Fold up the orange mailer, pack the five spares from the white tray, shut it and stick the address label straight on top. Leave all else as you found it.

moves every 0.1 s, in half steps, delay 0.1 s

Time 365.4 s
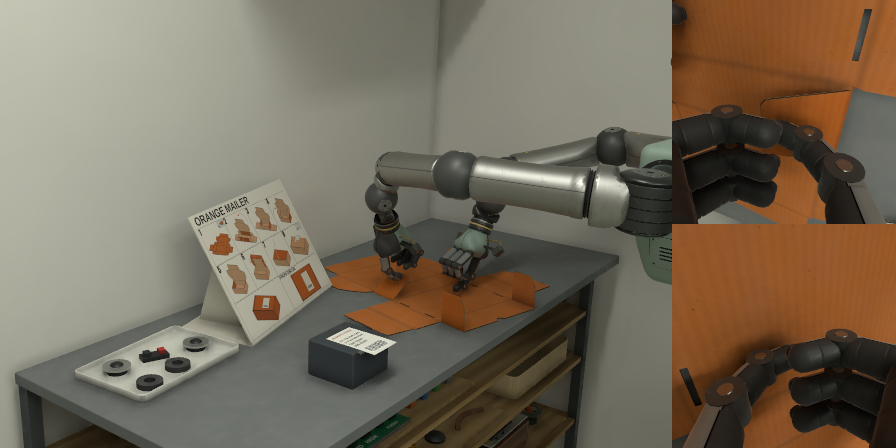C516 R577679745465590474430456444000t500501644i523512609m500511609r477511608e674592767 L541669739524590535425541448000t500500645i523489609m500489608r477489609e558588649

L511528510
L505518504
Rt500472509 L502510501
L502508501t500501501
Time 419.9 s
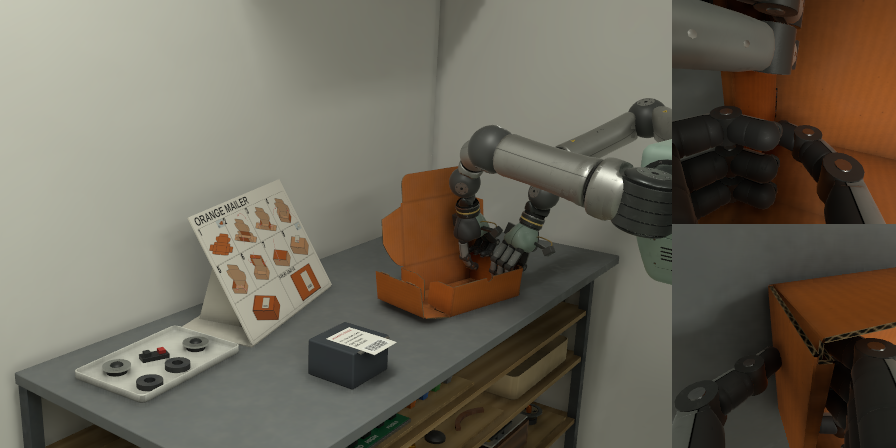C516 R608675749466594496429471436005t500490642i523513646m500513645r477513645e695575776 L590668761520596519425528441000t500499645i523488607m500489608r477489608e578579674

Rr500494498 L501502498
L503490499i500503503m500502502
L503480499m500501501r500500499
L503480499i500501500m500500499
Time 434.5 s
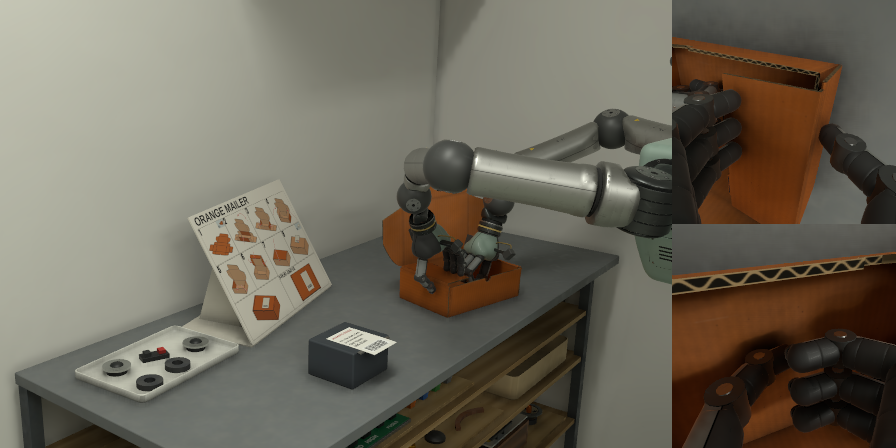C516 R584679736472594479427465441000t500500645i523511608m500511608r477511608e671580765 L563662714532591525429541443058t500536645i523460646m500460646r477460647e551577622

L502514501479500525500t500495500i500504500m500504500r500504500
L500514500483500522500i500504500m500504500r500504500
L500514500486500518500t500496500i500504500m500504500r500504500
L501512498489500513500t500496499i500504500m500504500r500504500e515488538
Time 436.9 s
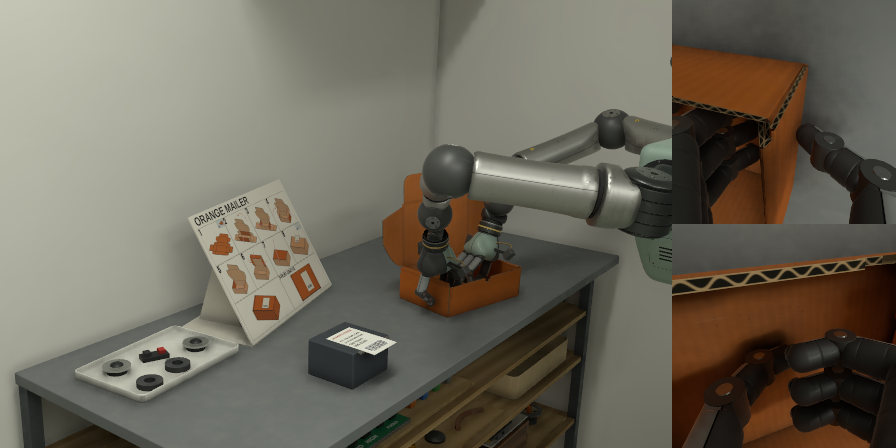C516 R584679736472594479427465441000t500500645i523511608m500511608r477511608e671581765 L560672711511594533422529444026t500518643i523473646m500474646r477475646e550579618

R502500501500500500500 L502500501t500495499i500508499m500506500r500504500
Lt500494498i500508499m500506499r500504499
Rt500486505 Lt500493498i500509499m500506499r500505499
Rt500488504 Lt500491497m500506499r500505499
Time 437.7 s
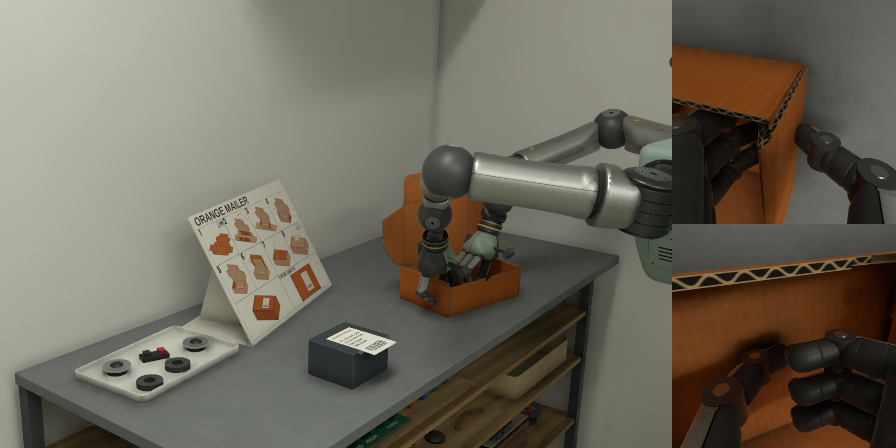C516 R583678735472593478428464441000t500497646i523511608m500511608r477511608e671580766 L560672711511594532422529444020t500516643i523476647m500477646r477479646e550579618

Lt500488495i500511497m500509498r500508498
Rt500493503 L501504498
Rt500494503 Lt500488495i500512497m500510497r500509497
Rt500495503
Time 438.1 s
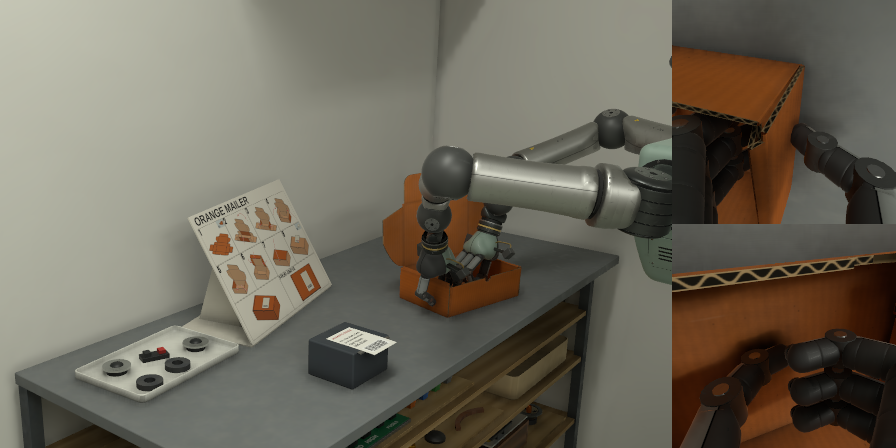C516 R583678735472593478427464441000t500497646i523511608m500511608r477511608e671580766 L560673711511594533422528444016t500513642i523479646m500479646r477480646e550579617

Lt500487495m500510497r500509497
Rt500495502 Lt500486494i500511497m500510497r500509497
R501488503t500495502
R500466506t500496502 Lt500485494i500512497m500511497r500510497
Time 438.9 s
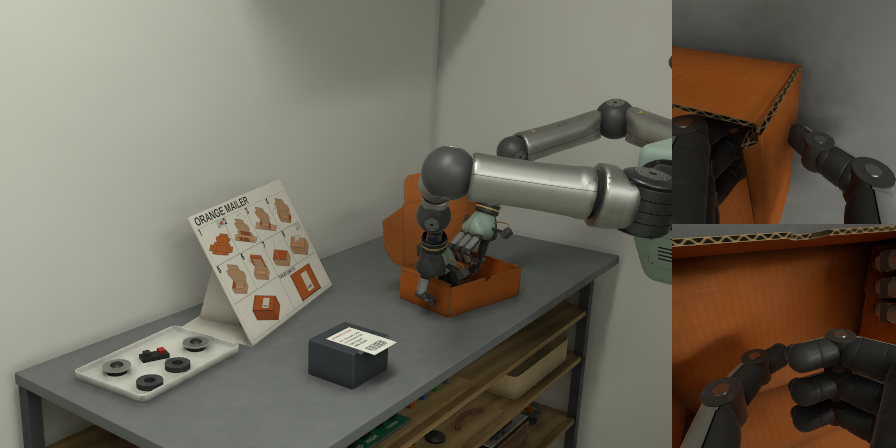C516 R581664738473594479426466442000t500497646i523511608m500511608r477511608e672574765 L559673711511594532422528444011t500511642i523482646m500482646r477482646e550579617

R418464482499500502500
R405482476499500504500 L502502501
R412506472503500499500
R428528470512500489500 L504502501
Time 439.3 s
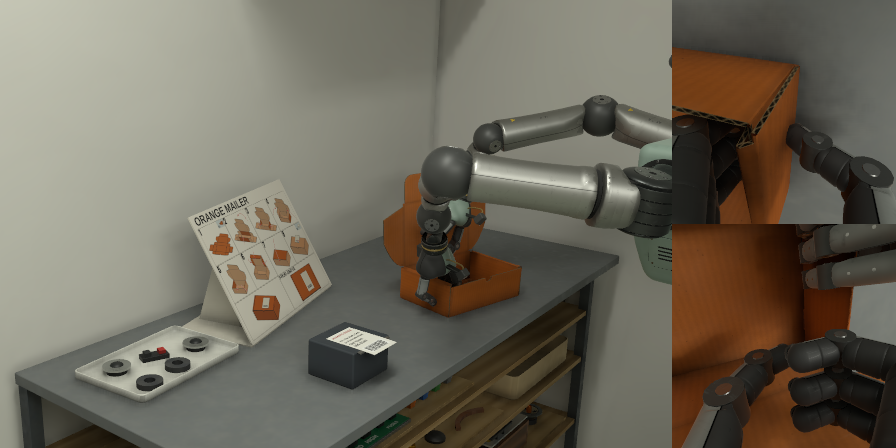C516 R562658734472594478427465442000t500499646i523511608m500511608r477511608e659571754 L559673711511594532422528444008t500509642i523482646m500483646r477483646e550579617

R448538473514500488500
R471540478511502491500
R492528493506502496500 L504502501t500486494i500512496
R503512499503500499500
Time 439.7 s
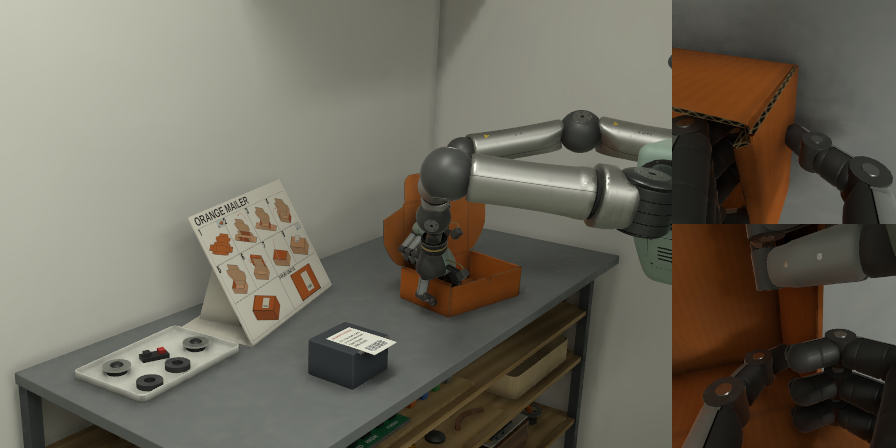C516 R552666729480597486424476440000t500499645i523511608m500511608r477511608e642577733 L559673711511594532422528444007t500508641i523483646m500483646r477483646e550579617

hold
hold
Lt500487494
Lt500494497i500505498m500505498r500505498
L504500501t500501500i500500501m500500501r500500501
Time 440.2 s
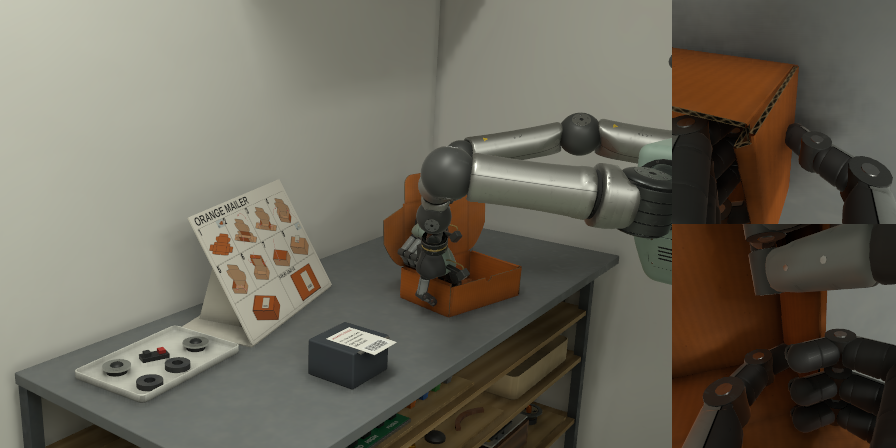C516 R552667729481597487424477439000t500499645i523511608m500511608r477511608e641578731 L559673711511594532422528444007t500509642i523483646m500483646r477484646e550579617

Li500499500m500499500r500499500
Lt500501500
L503500499i500500499m500500499r500500499
hold
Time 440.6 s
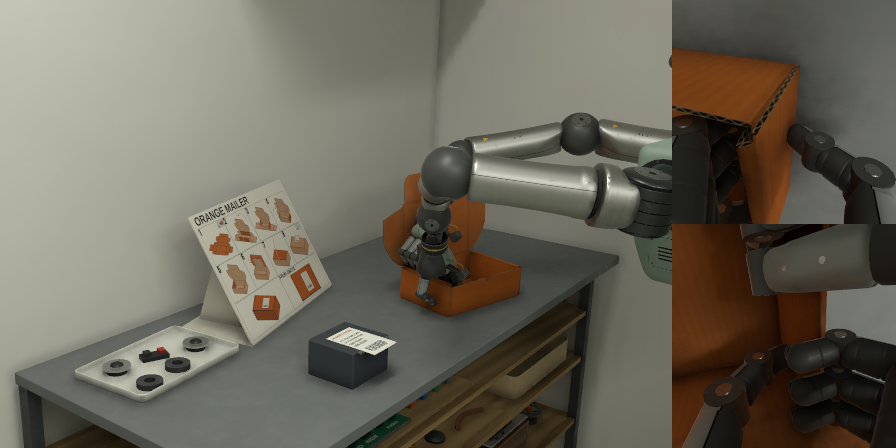C516 R552667729481597487424477439000t500499645i523511608m500511608r477511608e641578731 L560673711511594532422528444012t500511642i523480647m500481646r477481646e550579617

Lt500503502i500503499r500501500
Lt500494498i500508498m500507499r500506499
Lt500485493i500512496m500511497r500511497
Lt500481490i500513496m500512496r500512496
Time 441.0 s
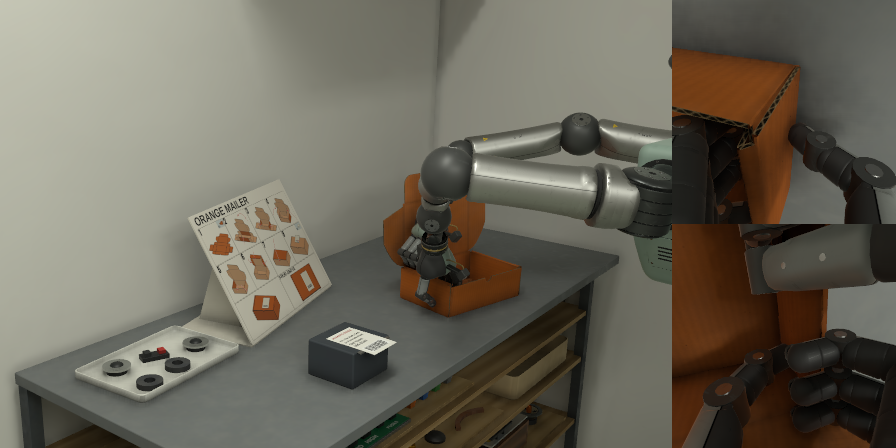C516 R552667730481597487424477439000t500499645i523511608m500511608r477511608e641578731 L560673711511594532422528444013t500512643i523481646m500481646r477482646e550579617

Lt500481490
Lt500483491i500510497m500510497r500510497
hold
Li500510497
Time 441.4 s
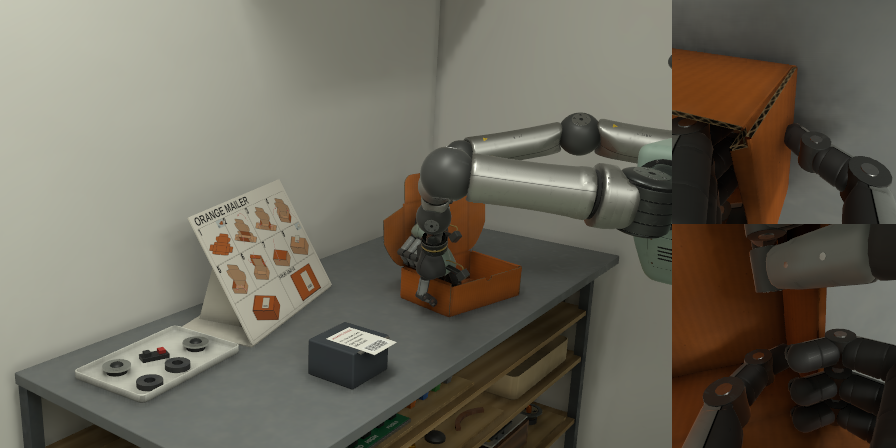C516 R552667729481597487424477439000t500499645i523511608m500511608r477511608e641578731 L559673711511594532422528444005t500508641i523485645m500485645r477485645e550579617

hold
hold
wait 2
L503496503
hold
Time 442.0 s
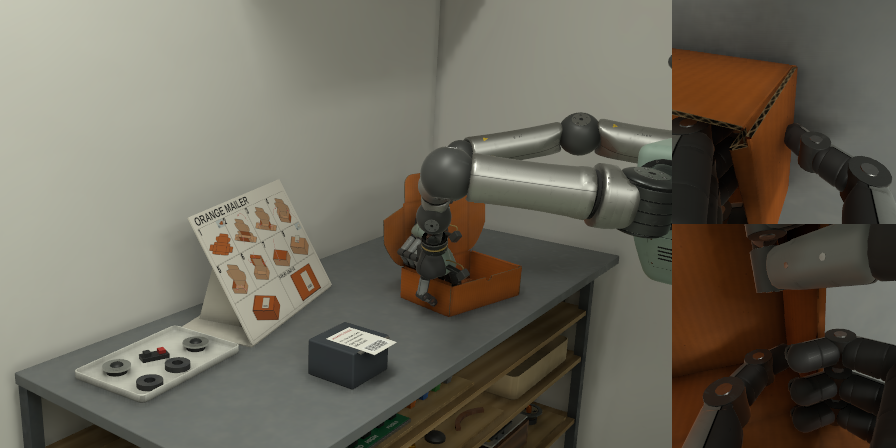C516 R552667730481597487424477439000t500499645i523511608m500511608r477511608e641578731 L560673711511594532422528444005t500508641i523485646m500485645r477485645e550579617

hold
L503498499
hold
R506502502 L503500499t500486493i500508497m500508497r500508497
R509512505 L503502499t500488495i500507498m500507498r500507498
R510518507 L502504501t500490496i500506499m500506499r500506498
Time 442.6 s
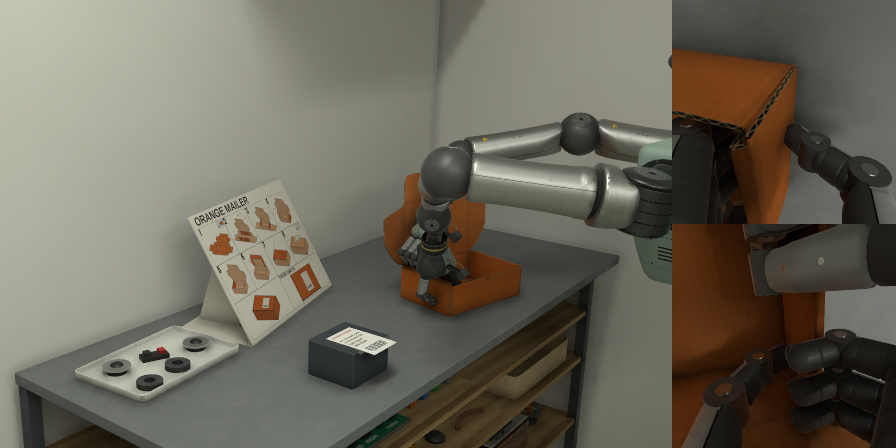C516 R552667730481597487424477439000t500499645i523511608m500511608r477511608e641578731 L560673711511594532422528444005t500508641i523485646m500485645r477485646e550579617

R509520505 L502504501t500491496i500505499m500505499
R508522502 L504506501r500505498
R508528502 L504508501r500506499
R510532503 L504508501t500492497r500505499
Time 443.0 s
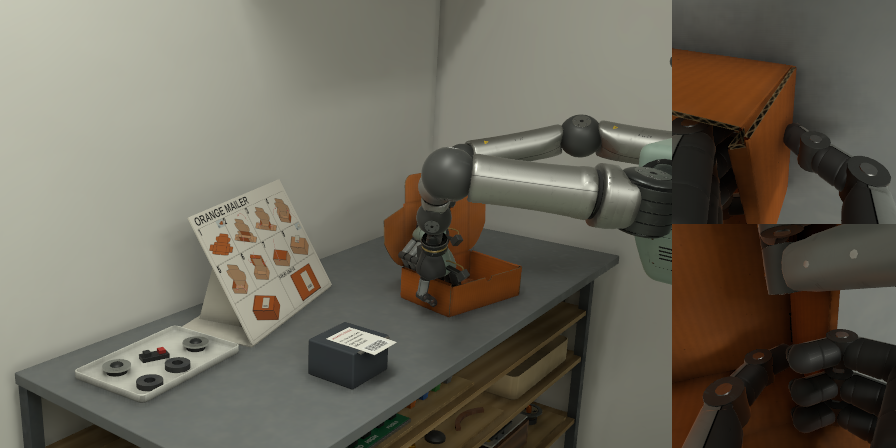C516 R553669730479597486425475439000t500499645i523512608m500512608r477511608e642580732 L559674711511594533422528444004t500508642i523486646m500486646r477485646e550580617

R510532503i500499501m500499501r500499501 Li500504499
R510532503 L504506501t500494498r500506498
R510534503i500498502
Rm500498502
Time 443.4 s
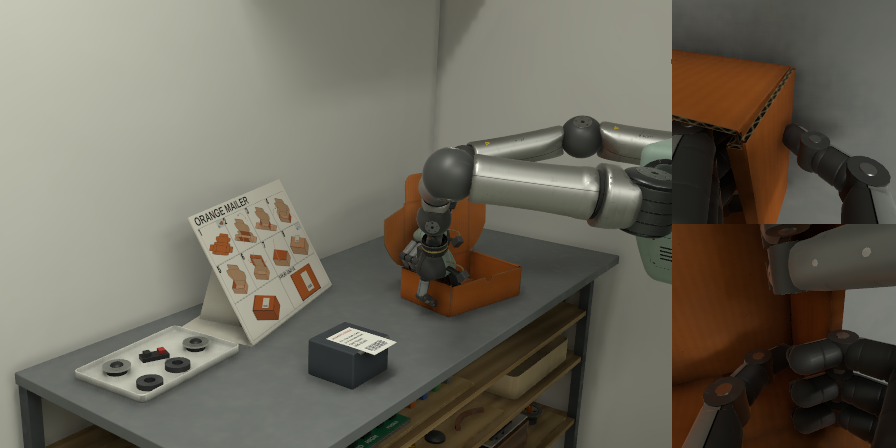C516 R553670730478596485425474439000t500499645i523512607m500512607r477512607e642581734 L559674711511594533422528444004t500507641i523485646m500485646r477485646e550580618

R510534503r500499502
Ri500497502
Rm500498502r500499502
Ri500497502
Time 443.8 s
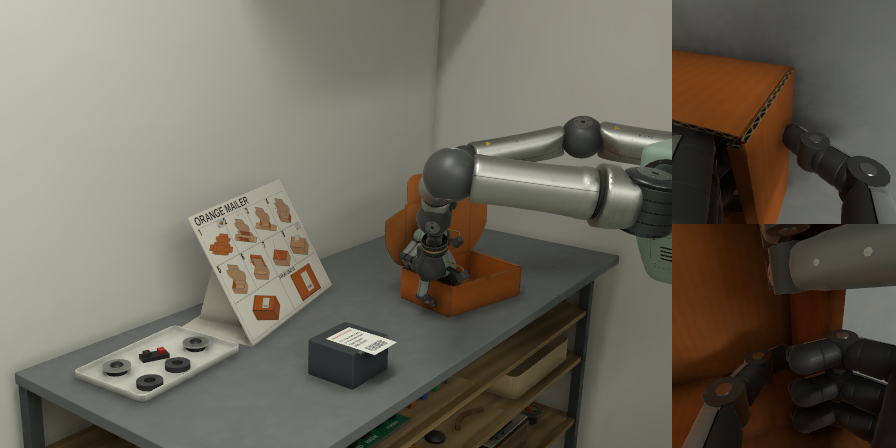C516 R553670730477596485425473439000t500499645i523512607m500511608r477511608e643581734 L559674711511594533422528444004t500507641i523485646m500485646r477485646e550580618

Ri500497502m500498502r500499501
hold
R510526503i500497502m500498502
R508510502
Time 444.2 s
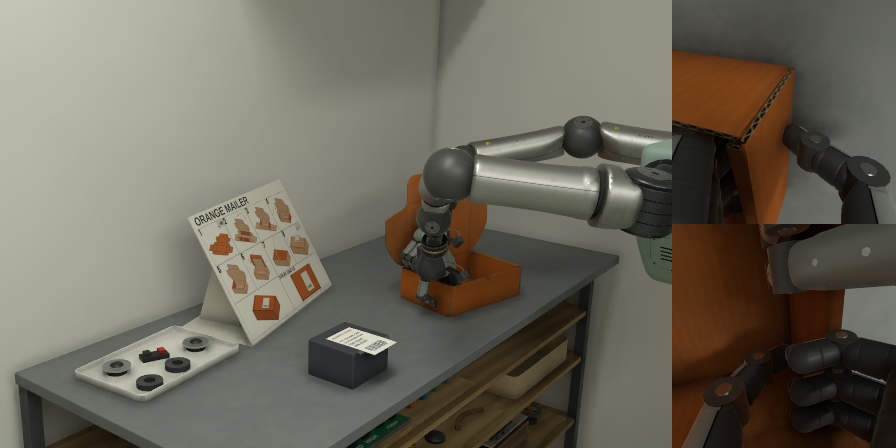C516 R553670730477596485425473439000t500499645i523511608m500511608r477511608e643581734 L559674711511594533422528444004t500507641i523485646m500485646r477485646e550580618

R510494503r500499501
R513476506m500498500 L504502501
R525462508501500498500i500498500m500499499r500500499 L506498502
R541454509497500503500i500501499m500501499r500501499e540456553 L506496502500500500500
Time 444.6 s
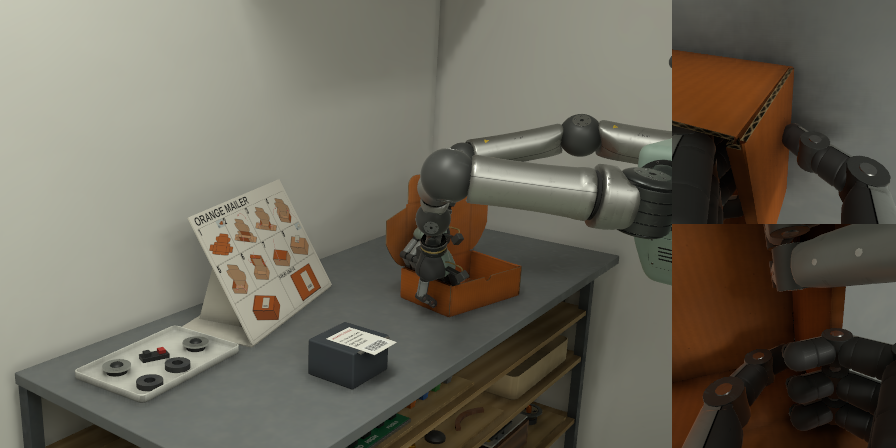C516 R554668731480597486424476439000t500499645i523509610m500509610r477510609e643579734 L559674711511594532422529444004t500507641i523485647m500485646r477485646e550580617

R560454509496500507500i500502498m500502499
R577456510496500507500
R577462510498498506500m500501499 L501496490
R565468513501498503500i500501500 L494498473500498500500
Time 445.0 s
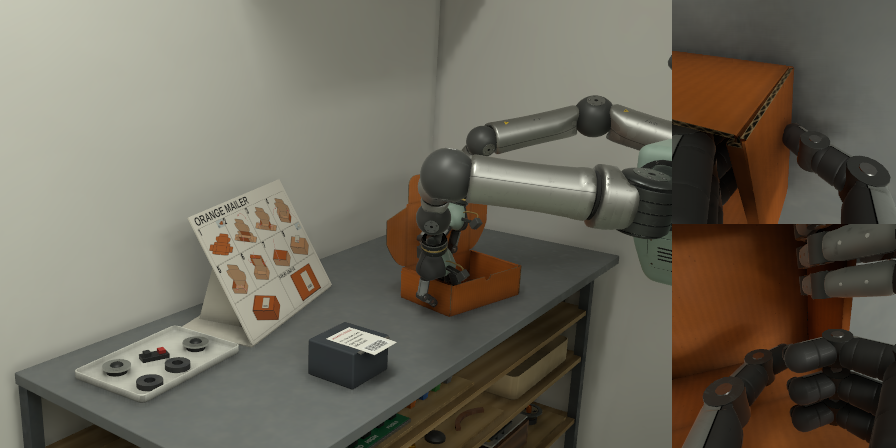C516 R565658733476596484425471440000t500499645i523510608m500511609r477511608e656569750 L560674711511594532422528445004t500507642i523485647m500485646r477485646e550580618

R563468518508500501500 L487498456500494500500
R574458524513502500500 L485500443500492500500
R587452530515502500500e568454530 L485498434500492500500
R591450536515500500500e574452526 L485498434500492500500
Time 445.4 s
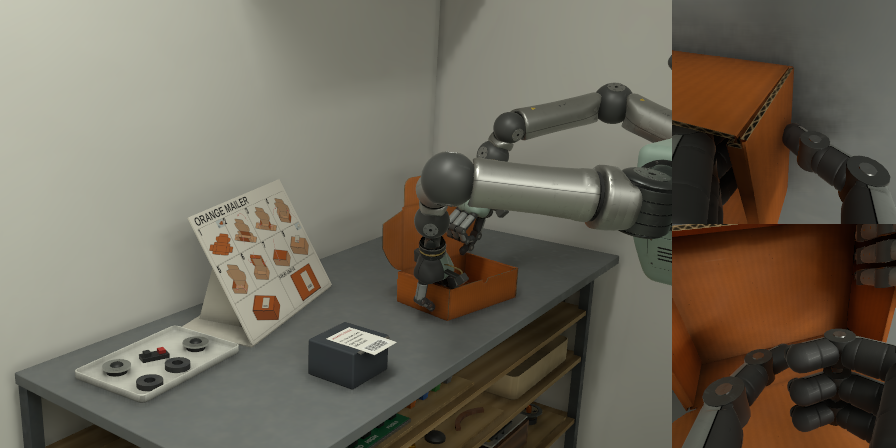C516 R580650737474596489426473438000t500499645i523511608m500511608r477511608e671562760 L557674703510594533424528442004t500507642i523485647m500485646r477485646e549581608

R589454543515500499500e572460523 L484498434500492500500
R583460554515500499500e571470521 L483498436500494500500
R577466567515500499500e568474516 L483500436501494498500
R570472577514502496500 L484500434501492498500
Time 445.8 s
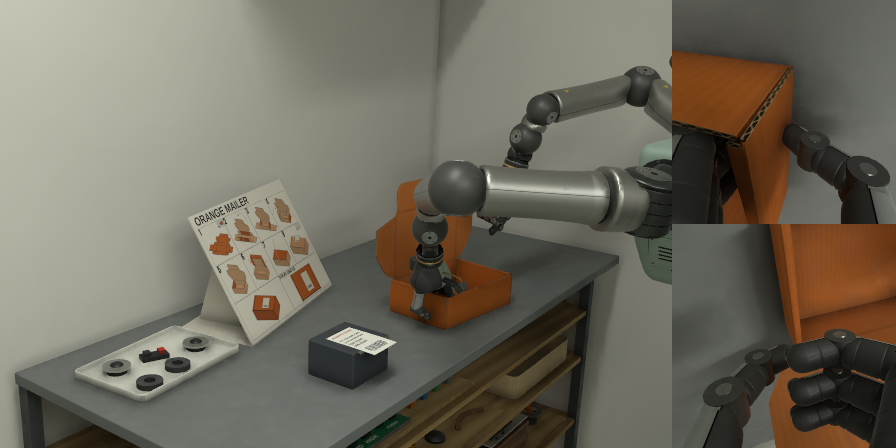C516 R599640747473596501426480436000t500499645i523511608m500511608r477511608e688553766 L553674688508594533427528437004t500507642i523485647m500485646r477485646e551581593

R562476581514502496500 L485498436500492500500
R560478587514500496500 L484498434500492500500
R558480588514500496500 L485498436500492500500t500495499r500507497
R559480591516502497500e549492505 L483498436500492500500e524504447
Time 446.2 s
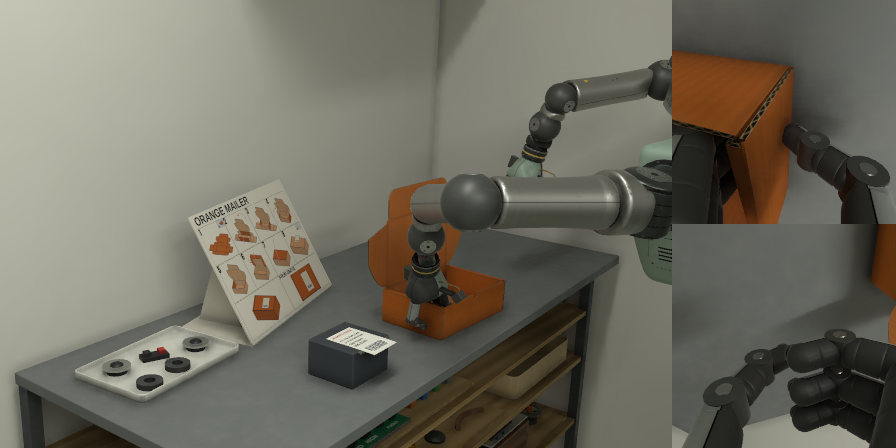C516 R613635765475596511425488435000t500499645i523511608m500511608r477511608e703550769 L548674674507594534431529433004t500507642i523485647m500485646r477485646e555584578

R556480587515502499500e547492503 L483498436500492500500
R555480583513500498500e546496502 L485498436500492500500
R550484573511500497500 L487500443500494500500
R538488557511502499500 L491498457500496500500
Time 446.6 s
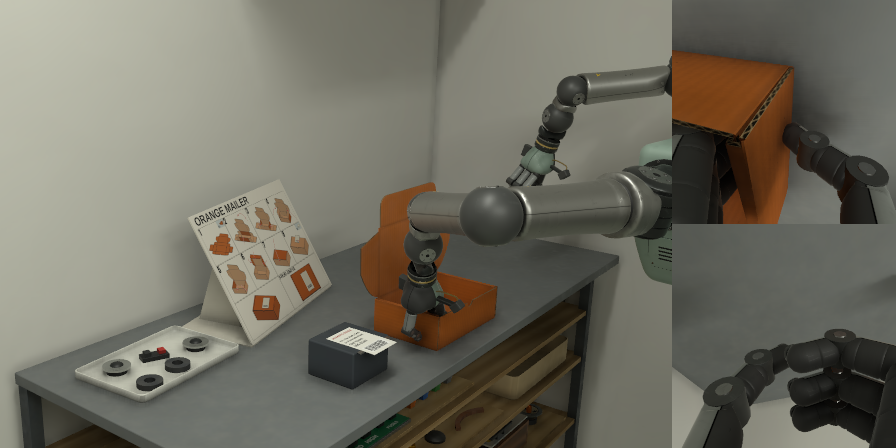C516 R625631785477595521425496434000t500499645i523511608m500511608r477511608e714549770 L544674659504594535436529429004t500507642i523485647m500485646r477485646e561586565

R522492535507502498500 L494498473500496500500
R510496514503500499500
hold
hold
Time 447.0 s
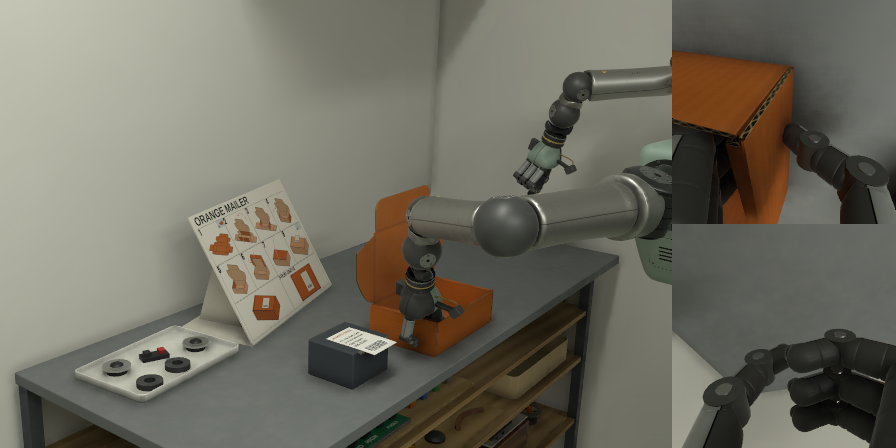C516 R631629794478594526425500434000t500499645i523511608m500511608r477511608e719549771 L542674653503594535437529428004t500507642i523485647m500485646r477485646e564588560

hold
L503496499t500498499i500503499m500503499r500503499
L503492499t500500499i500501500m500501500r500501500
L502490501t500501500i500499500m500499500r500499500
L502492501
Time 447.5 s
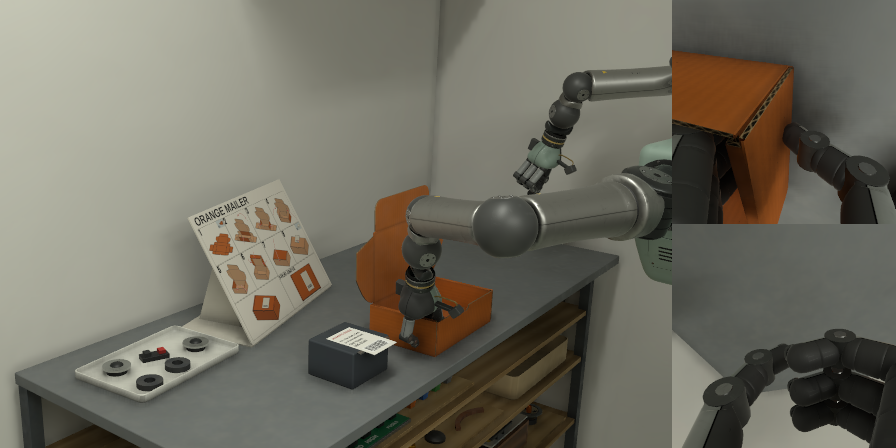C516 R630629794478594526425500434000t500499645i523511608m500511608r477511608e719549771 L542673653503594535438529428005t500508642i523484647m500484647r477484647e564588560

L502492501t500501500i500499499m500499499r500499499
L502492501t500501500i500498499m500499499r500499499
L503492499t500506501i500495500m500495500r500495500
L503488499t500515502i500491500m500491500r500490500
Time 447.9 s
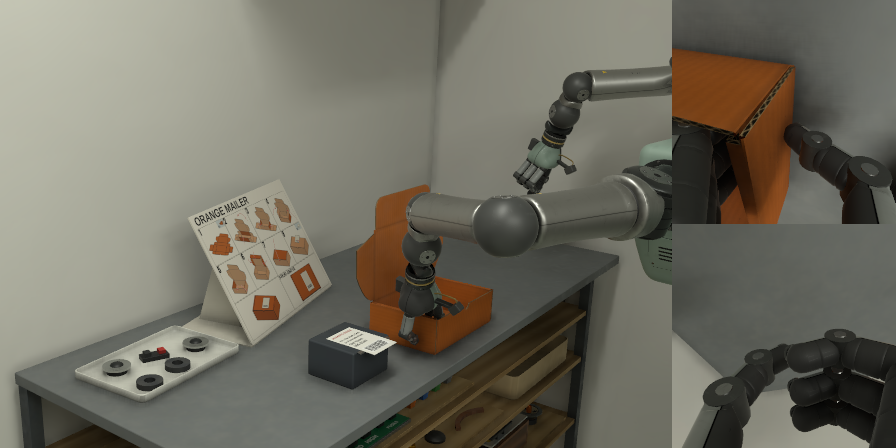C516 R630629793478594526425500434000t500499645i523511608m500511608r477511608e719549771 L542672653503594535438529428009t500509642i523483647m500483646r477483646e564588560

L503470499t500516502i500493500r500492500
L502450501t500511501i500497500m500496500r500496500
L502434501m500500501r500500501
L499426497496500501500t500504500i500499500m500500501r500500501
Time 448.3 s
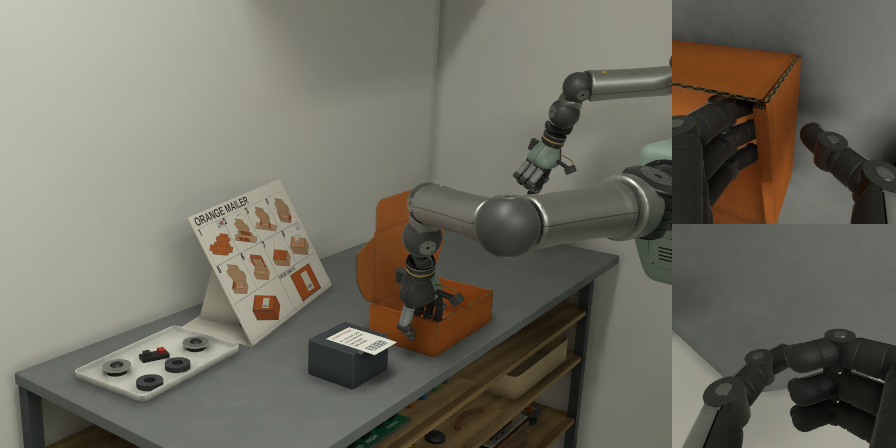C516 R630629793478594526425500434000t500499645i523511608m500511608r477511608e719549771 L542666653503594535438529428030t500523644i523475647m500475646r477475646e565587559

L489434482485498501500t500506501i500496500m500497500r500497500
L477446467477498501500
L476464465475498500500e480466536
L480482470477498501500t500502500e484452537
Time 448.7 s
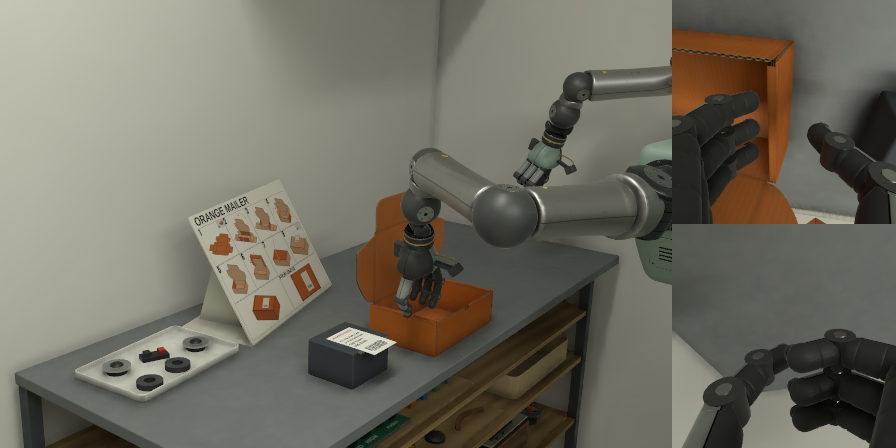C516 R631629793478594526425500434000t500499645i523511608m500511608r477511608e719549771 L539652649502596526438522425037t500528645i523472647m500473647r477473647e563583562

L483488474479498501500e489442534
L482486471478496503500e493438534
L479484466476496503500e494436538
L483486469479498501500e497442537
